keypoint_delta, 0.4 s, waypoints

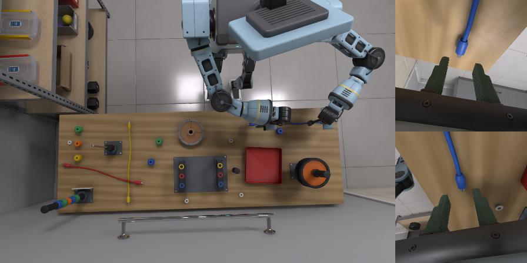R 344 1364 189, -33 94 -3, 7 -1 -100, 36. L 721 1372 201, 42 91 2, -7 1 100, 38. Base. Camera 1441, 1 99 10, 100 -1 0

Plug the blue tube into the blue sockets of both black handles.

R486563496502499503500500503 L506555499500499499498499499 B500500500
